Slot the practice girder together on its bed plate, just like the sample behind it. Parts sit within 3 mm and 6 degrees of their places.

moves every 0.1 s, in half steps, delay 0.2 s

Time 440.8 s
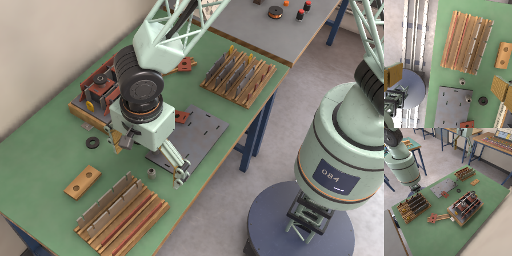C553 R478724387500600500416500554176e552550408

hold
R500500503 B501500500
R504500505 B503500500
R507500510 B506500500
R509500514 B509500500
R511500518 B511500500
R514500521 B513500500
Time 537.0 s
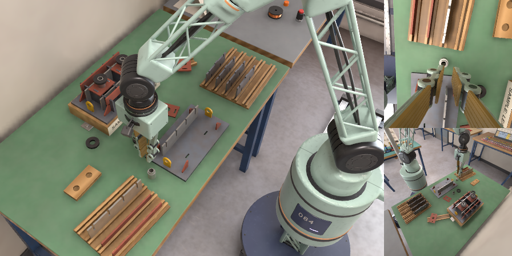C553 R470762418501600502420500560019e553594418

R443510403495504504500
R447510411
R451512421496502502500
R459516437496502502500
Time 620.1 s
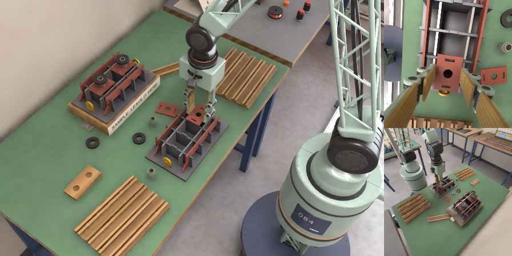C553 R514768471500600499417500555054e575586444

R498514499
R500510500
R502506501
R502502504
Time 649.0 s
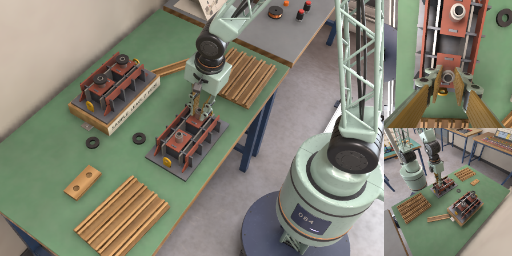C553 R514769471492600505417491555025e579585441

R497508500493500490500
R497508500494500488500
R496506502496500492500
R499502502
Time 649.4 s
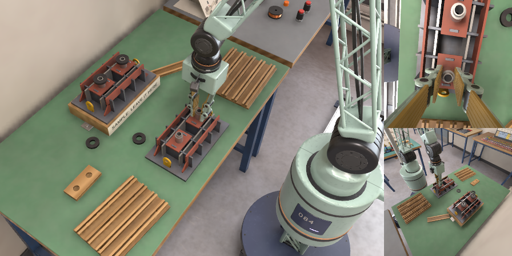C553 R514770471499600501416498555025e574587444

hold
hold
R500502500500500500540
hold
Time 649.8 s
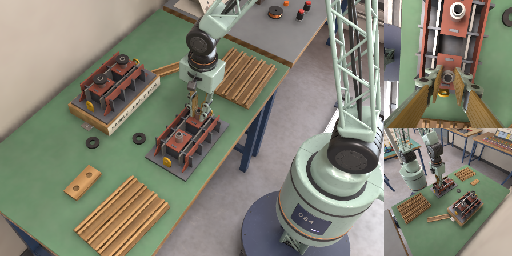C553 R514770471499600500416499555025e574587444

hold
hold
hold
hold
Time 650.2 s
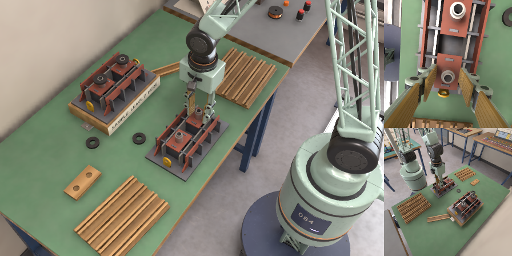C553 R514770471499600500416499555064e573587444

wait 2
R500490500
R500478500
R494456498
R482444497
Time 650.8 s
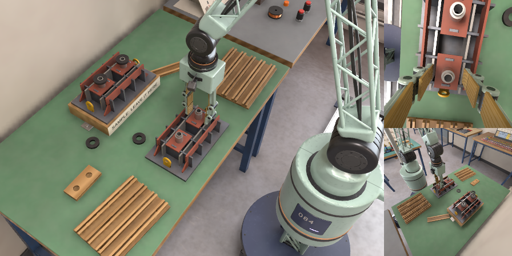C553 R514769471499600500416499555066e575586444

R460444490
R438460486
R417484481
R404502478
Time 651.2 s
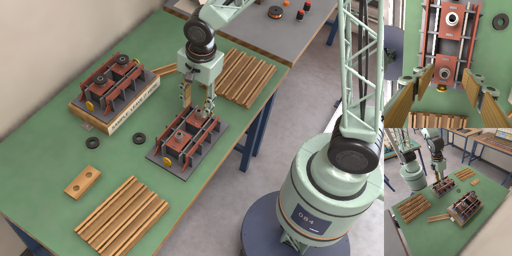C553 R508758470499600501416499555066e579584440

R395516477
R395520477
R398530476
R401542479
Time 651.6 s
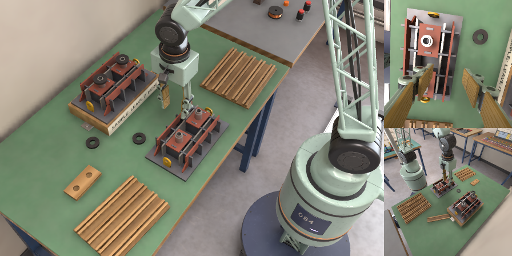C553 R488758466501600501416500555066e564590440

R408548479
R416552482
R441560486
R463568493499498504500
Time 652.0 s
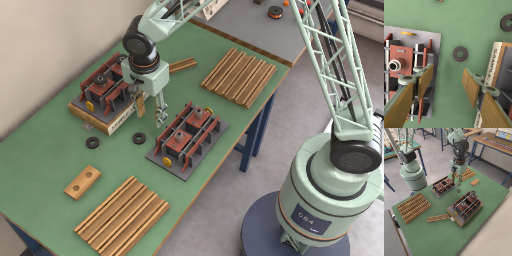C553 R466768461502600500416501555066e545600440

R485562496
R494552498
R500536500
R502524501
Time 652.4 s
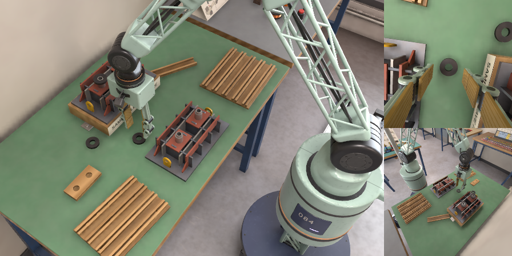C553 R462780460502600500416501554066e535606442

R502510501
hold
hold
hold
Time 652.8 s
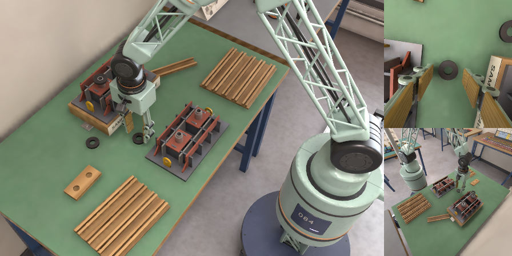C553 R462784460500600500416500554066e534607442

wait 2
R500508500
R500514500
R498522499
R500524500
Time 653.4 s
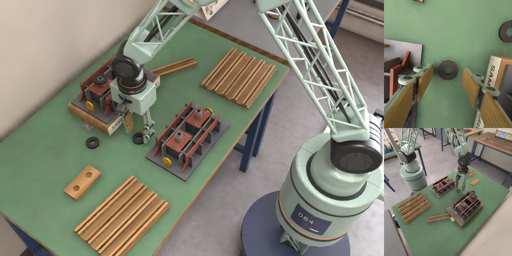C553 R462785460500600500416500554066e533608443

R500522500
R500514500
hold
hold
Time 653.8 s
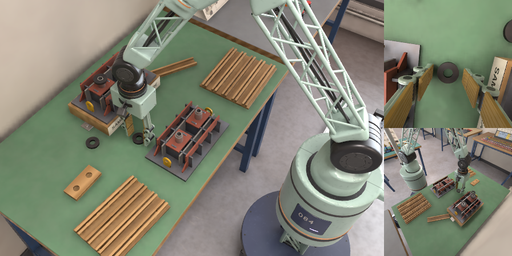C553 R462789460500600500416500554066e530610443

hold
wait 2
R500500500500500500460
R500500500500500500460
R500500500500500500460
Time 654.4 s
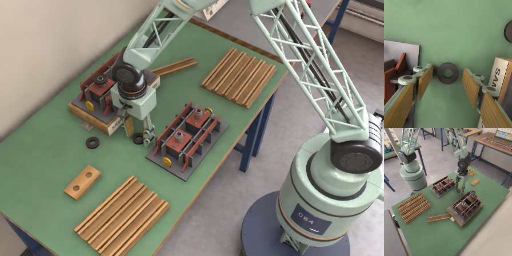C553 R461790460500600500416500554066e530610443

R500500500500500500460
R500500500500500500460
R500500500500500500490
R500500500500500500490
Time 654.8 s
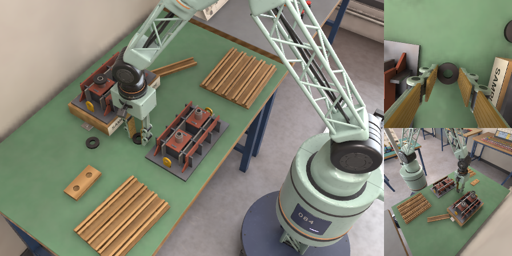C553 R462790460500600500416500554046e530610443

R500500500500500500490
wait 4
R500492500
R500478500
R500456500
R502438501
R507424498
R515418494
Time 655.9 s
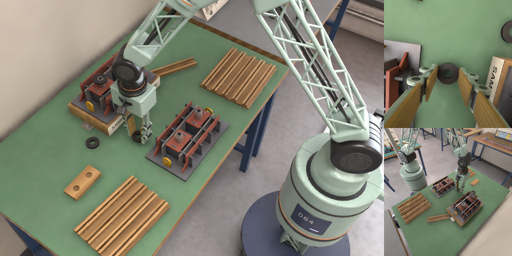C553 R462783460500600500416499554046e536606442

R536422485
R558430479
R573436472
R579440471500502497500
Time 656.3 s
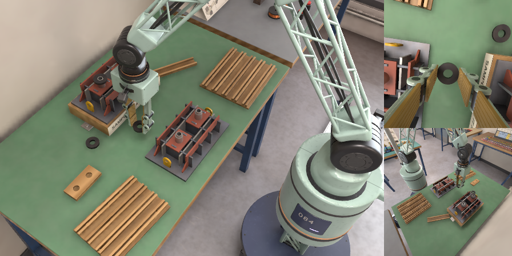C553 R467767458499600500416499554046e550596438

R579446471
R576454472
R572480474
R565506476
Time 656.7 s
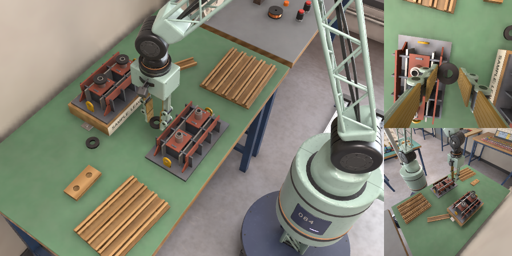C553 R483755452498600501417497555046e570587432

R549526481
R535530486498500496500
R520526493
R511516496
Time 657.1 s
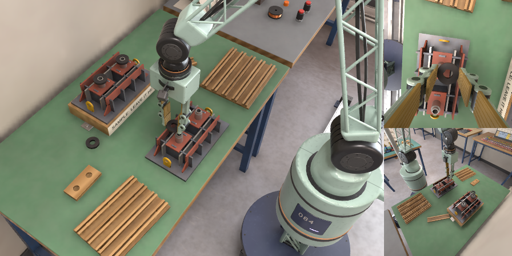C553 R496757447499600501416499555046e575585430

R506506499
R503502500
hold
hold
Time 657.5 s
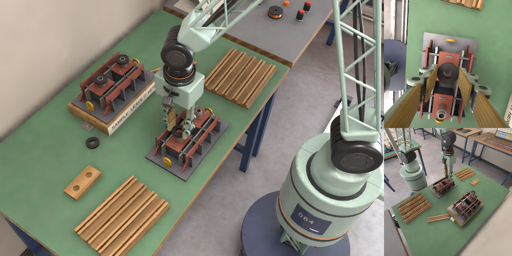C553 R497759446500600500417500555046e573586431

R498506499
R498512499
R498514499
R500510500
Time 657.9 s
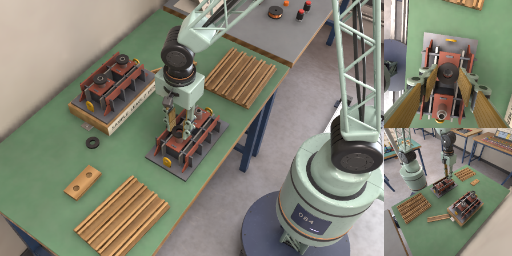C553 R497761446500600500416500555046e572586431

R500510500
R500510500
R500510500
R500508500
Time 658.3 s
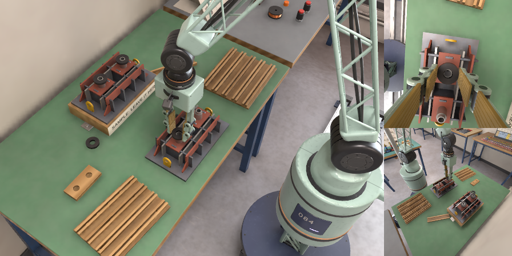C553 R497763446500600500416500555046e570587431

hold
hold
R500502500500500500520
hold
hold
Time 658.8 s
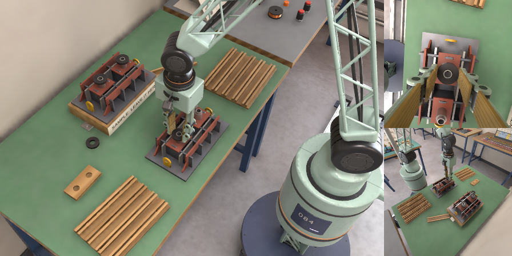C553 R497764446500600500416500555046e569587431

hold
hold
hold
hold
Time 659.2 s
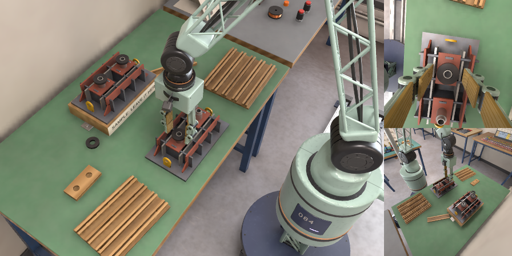C553 R497764446500600500416500555066e569587432

hold
R500490500
R497478500
R484460501
R468452503
R444460505
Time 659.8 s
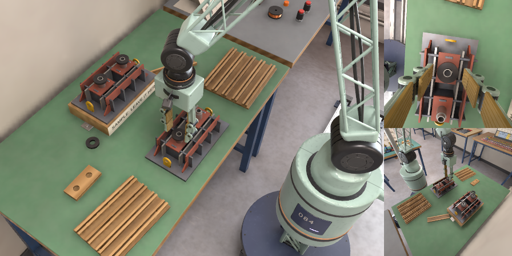C553 R495758446500600500416500555066e572586431

R424480508
R407510511
R402528512
R397538511
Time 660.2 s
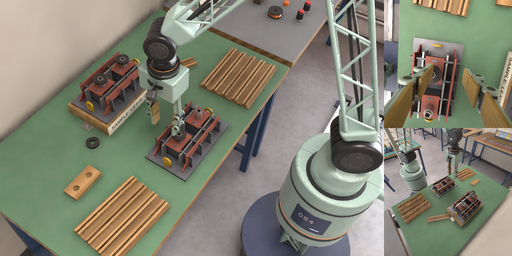C553 R482755448501600500416500555066e565589432

R397538511
R397538511
R397540511
R397538511
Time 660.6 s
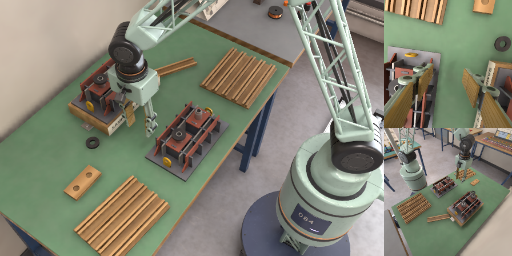C553 R460762450502600500417502555066e545599435

R397540511
R397538511
R400540510501498506500
R411542509
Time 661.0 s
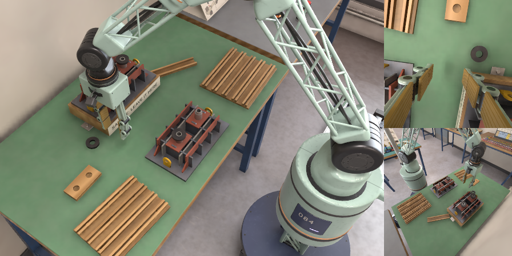C553 R439770452503600500417502555066e527611437

R425544507
R449544505
R468542503
R483534502
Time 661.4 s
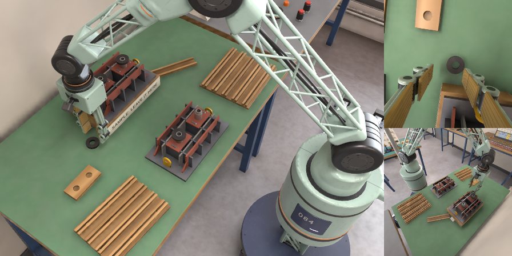C553 R423780454502600500416502554066e515623439

R492522501
R497510500
hold
hold
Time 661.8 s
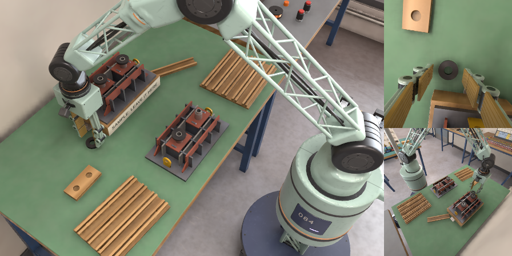C553 R421784454501600500416500554066e512626439

hold
hold
R500506500
R500514500
